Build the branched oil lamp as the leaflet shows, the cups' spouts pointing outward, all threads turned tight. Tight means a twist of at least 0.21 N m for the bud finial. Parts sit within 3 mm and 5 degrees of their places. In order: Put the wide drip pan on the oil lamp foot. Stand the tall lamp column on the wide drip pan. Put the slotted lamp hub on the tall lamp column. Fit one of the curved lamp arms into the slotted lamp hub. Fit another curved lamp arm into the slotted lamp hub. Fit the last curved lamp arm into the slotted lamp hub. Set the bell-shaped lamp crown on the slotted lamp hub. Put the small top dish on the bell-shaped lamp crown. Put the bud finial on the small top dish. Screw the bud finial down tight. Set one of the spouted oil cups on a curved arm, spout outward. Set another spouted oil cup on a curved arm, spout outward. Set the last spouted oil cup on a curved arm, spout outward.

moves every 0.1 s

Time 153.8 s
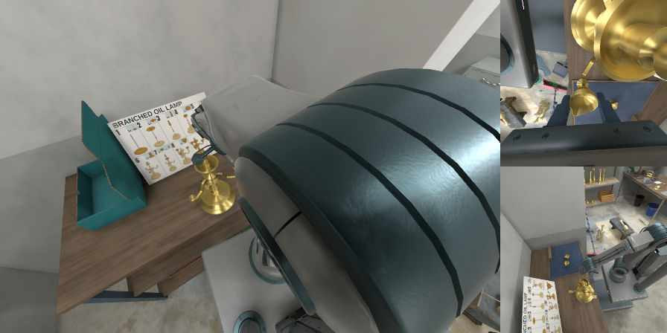C552 R489614340524596518439500579045e510518260 E475552

R498504499
R499504499
R500505500
R500506500
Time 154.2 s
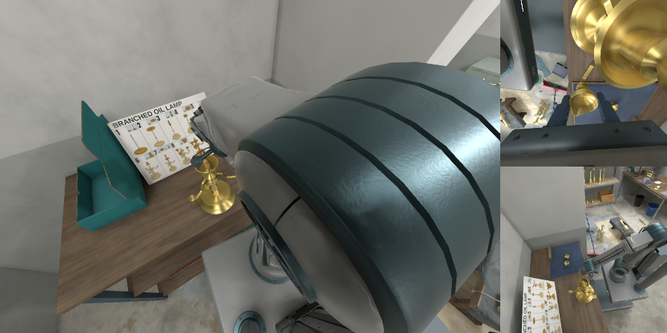C552 R488616340523596518439500579045e509517261 E475552

R500507500
R500506500
R500504500
hold
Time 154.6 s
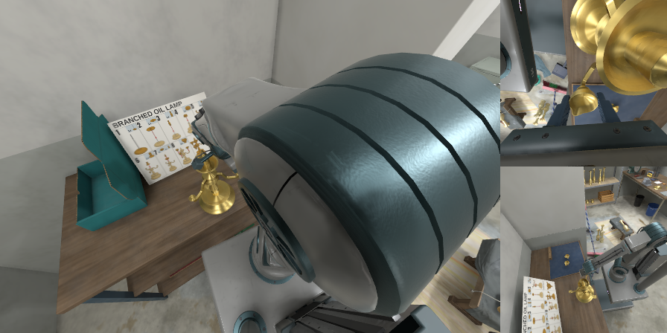C552 R488618340523596518439500579045e509517262 E475552

hold
R500501500500500500519
hold
hold
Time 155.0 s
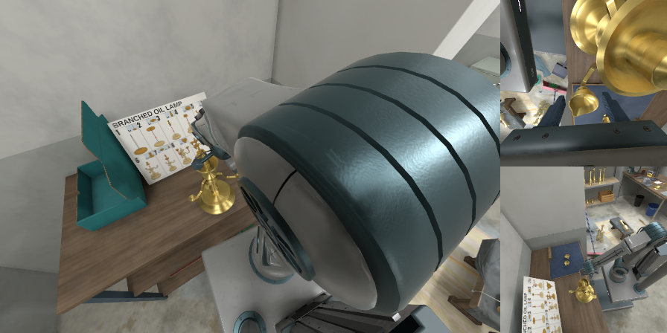C552 R488618340524596518439500579064e509517262 E475552

hold
R500495500
R498487499
R498475503500495501500
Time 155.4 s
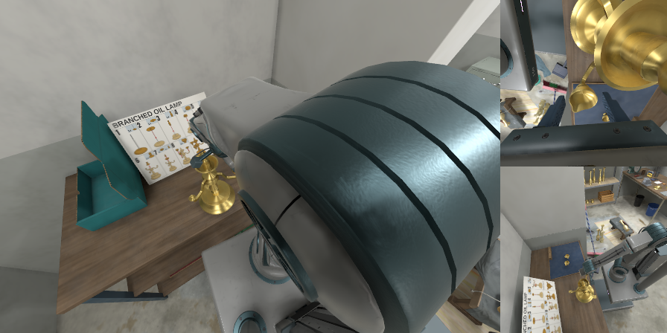C552 R487616340523596518439500579064e509517261 E475552

R501461512499486502500
R508462524497475502500
R515478537496465502500
R519501545495459502500
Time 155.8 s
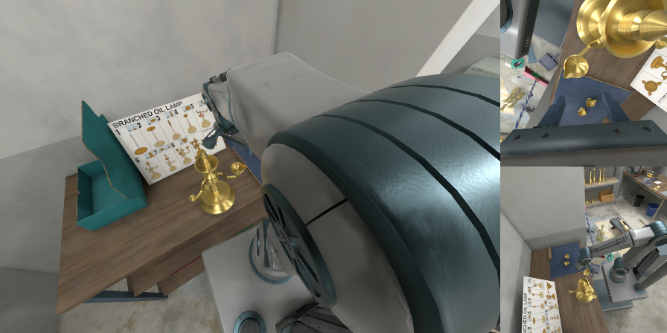C552 R492602352511597521412500547064e513517259 E475552

R520522546494458502500
R520534544494458501500
R521538543495458500500
R521537543495459499500
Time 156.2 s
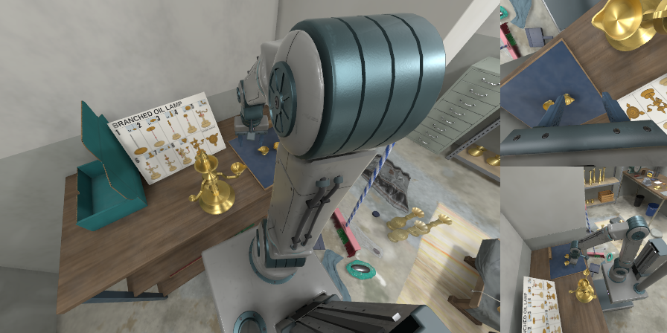C552 R501616370498599515401500488064e515516282 E475552

R521537542495459499500
R522538543495458498500
R523538543496458497500
R522537542497459496500e515524561
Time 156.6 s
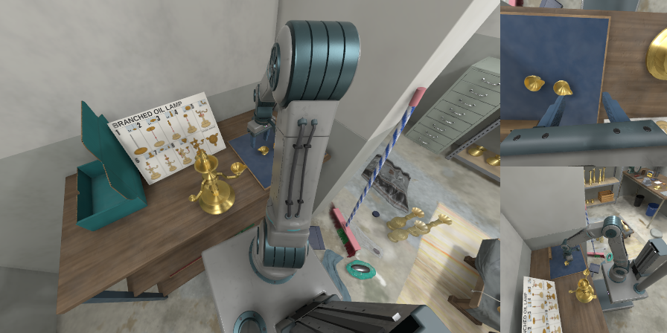C552 R509630386495600506421500438064e517522310 E475552

R521536541497460496500
R518530534498467496500
R513521524499477497500
R506511513500486498500
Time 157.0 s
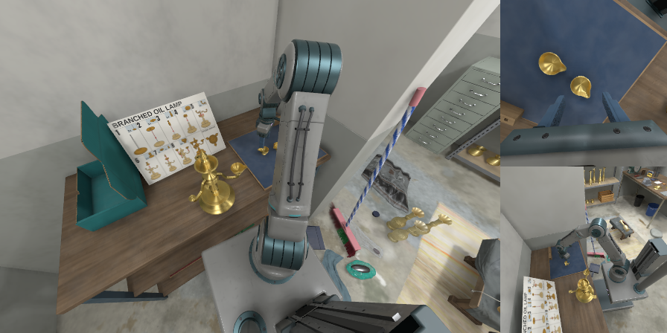C552 R518643401499600500461499408064e524532329 E475552

R503504505
hold
hold
hold
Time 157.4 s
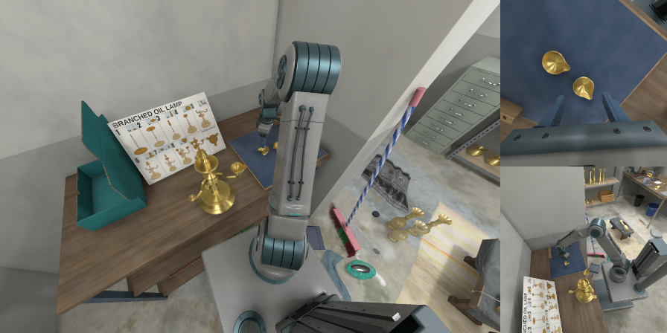C552 R518644401500600500463500407064e524533331 E475552

R500509500
R500519500
R500528500
R501531500501500500500
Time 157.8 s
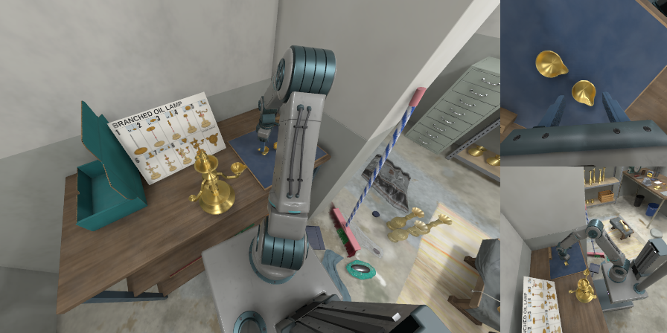C552 R518653402500600500463500407064e524536334 E475552

R501528499
R500521499
R499511500
hold
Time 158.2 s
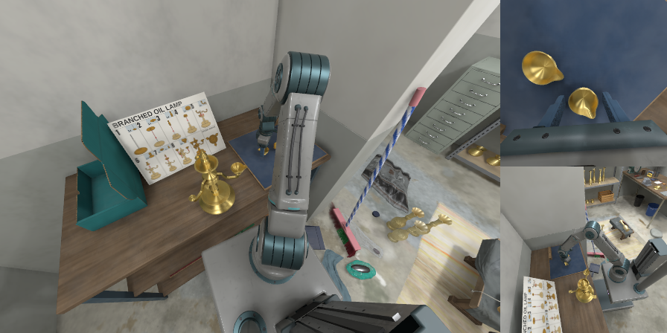C552 R518660401500600500463500407064e524539339 E475552

hold
R500500500500500500460
R500500500500500500460
R500500500500500500460
R500499500500500500490
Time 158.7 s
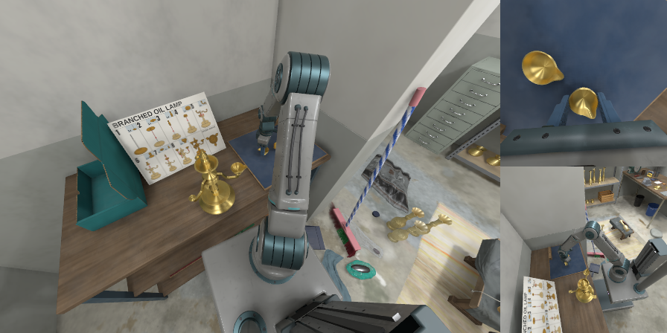C552 R518660401500600500463500407047e524540339 E475552

R500500500500500500490
R500500500500500500490
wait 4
R500490500
R500479498
